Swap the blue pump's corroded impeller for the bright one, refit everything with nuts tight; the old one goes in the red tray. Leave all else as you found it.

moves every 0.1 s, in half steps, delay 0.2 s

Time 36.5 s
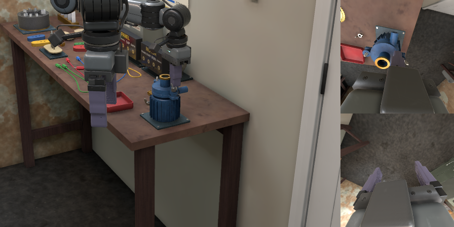C525 R468615496500600500491500400094e401516495 L504669664501600500550500413000e419607697

L482500470
L510498465
L523500458
L527500466
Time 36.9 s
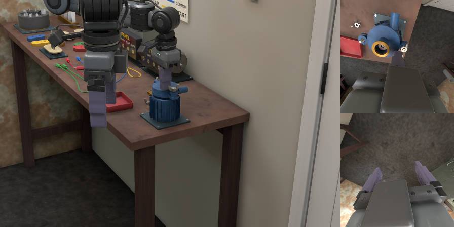C525 R468616496500600500491500400094e401516495 L499669659500600500550500413000e416608697

L529498484
L542498510
L554498527
L544498532
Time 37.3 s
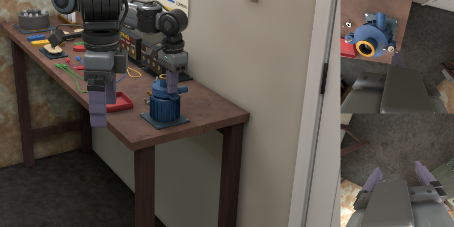C525 R468616496500600500491500400094e401516495 L506670654500600500550500413000e425606693

L515500531
L489502536
L478502544
L473502534
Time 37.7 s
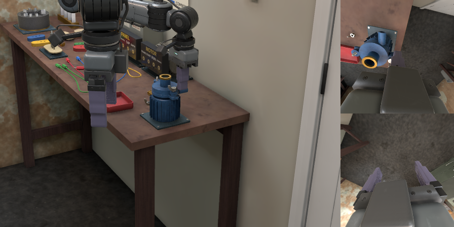C525 R468615496500600500491500400094e401516495 L511669660500600500550500413000e428605693

L469502515
L458500490
L448500472
L456502468
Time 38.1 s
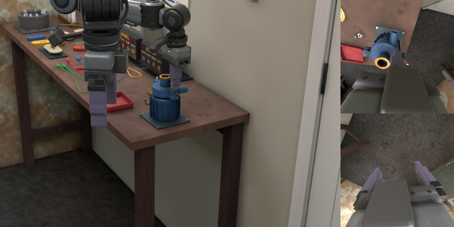C525 R468615496500600500491500400094e401516495 L504669664501600500550500413000e419607697

L481502469
L510500465
L522500459
L527498466
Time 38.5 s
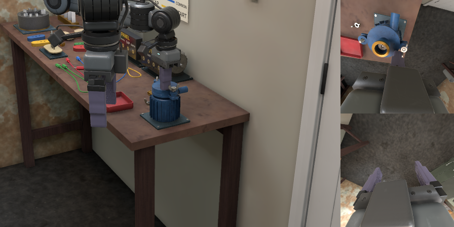C525 R468616496500600500491500400094e401516495 L499670658500600501550500413000e418607697

L530498482
L542500510
L552500528
L542498528
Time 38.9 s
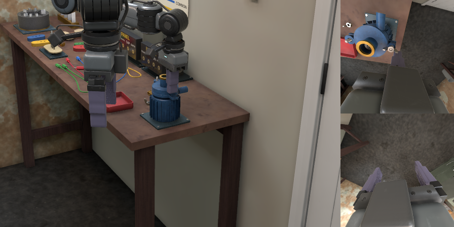C525 R468615496500600500491500400094e401516495 L506670654500600500550500413000e425606693

L518496520
L501484508
L496468505500502500528
L488474503500514500500
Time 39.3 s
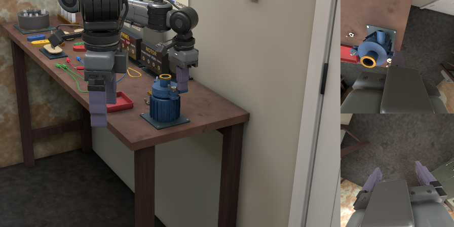C525 R468615496500600500491500400094e401516495 L511669658500600500550500413000e428605693

L476490502500528500500
L472498502500532500500
L473500503502530501500
L483500503500520500500
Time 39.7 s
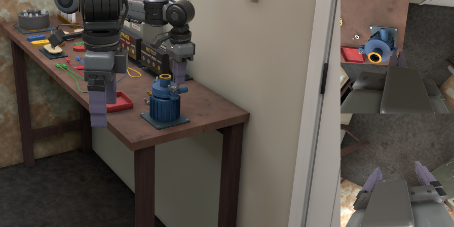C525 R468615496500600500491500400094e401516495 L508664659500600500537500407013e425606694

hold
hold
hold
L500510500502490501500
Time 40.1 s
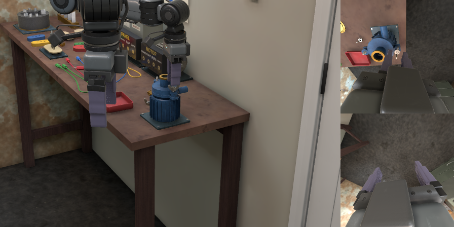C525 R468615496500600500491500400094e401516495 L505664659500600500525500403028e422607695

L500522500502484501500
L500526500500488500500
L500522500498496499472
L500512500
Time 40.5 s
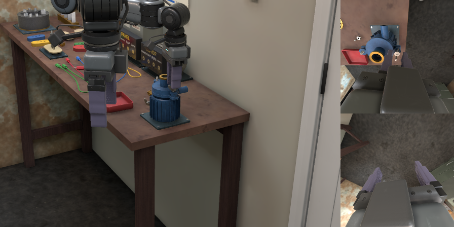C525 R468615496500600500491500400094e401516495 L505668659500600500533500406028e422606695

hold
hold
hold
hold
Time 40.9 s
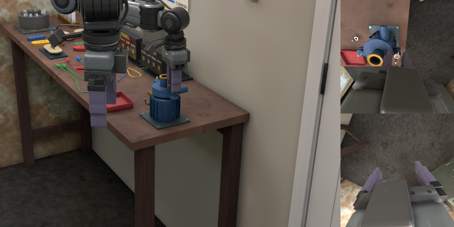C525 R468615496500600500491500400094e401516495 L505670659500600500533500406027e422606695

hold
hold
L500500500500492500500
L500500500500452500500
L500498500500408500500
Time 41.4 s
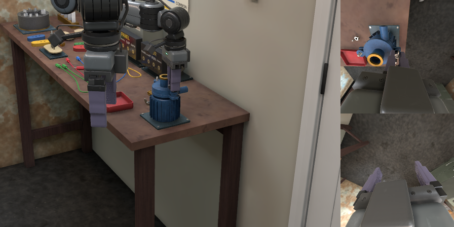C525 R468615496500600500491500400094e401516495 L505670659500600500534500406015e422606695

L501498498500390500500
L501496498500388500500
L501496498500386500500
L500498500500386500500
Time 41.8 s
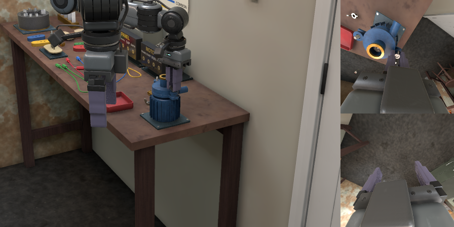C525 R468616496500600500491500400094e401516495 L505670659500600500580500439015e422606694

L500498500500386500500
L501498498500388500500
L500498500502388501500
L500498500502396501500
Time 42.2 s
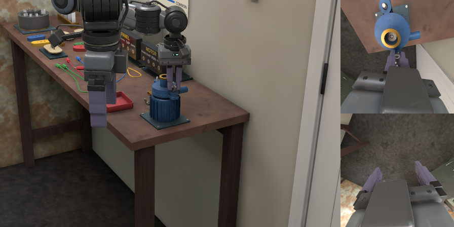C525 R468615496500600500491500400094e401516495 L505669659500600499597500523015e423606691

L500500500500436500500
L500500500501478498500
hold
hold
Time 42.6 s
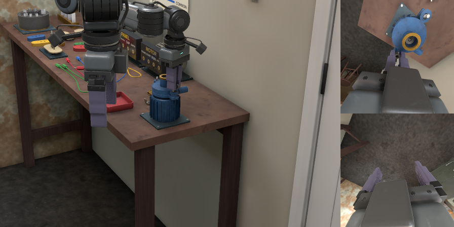C525 R468615496500600500491500400094e401516495 L505669659500600500558500581015e427604688

hold
hold
L500482500
L497464500500506500500
L480456503500524500500
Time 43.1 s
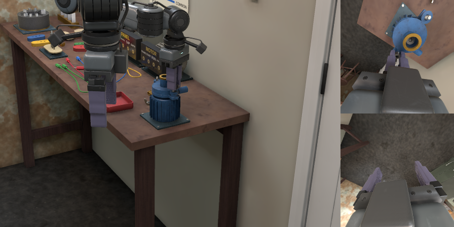C525 R468615496500600500491500400094e401516495 L505669659500600500557500582015e427604688

L455458507499546502500e475512568
L426476513500574503500e441516571
L408494518499598502500e417514563
L404512517499610502500e409510548
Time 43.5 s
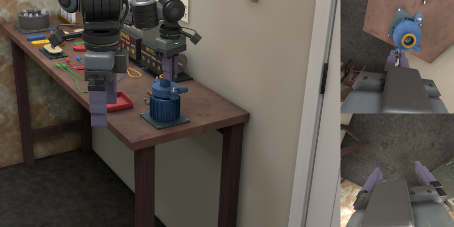C525 R468615496500600500491500400094e401516495 L500660660501600500572499570015e425606699

L415524515500610500500e408504532
L429540513500610500500
L443558511500610500500
L457576508500610500500
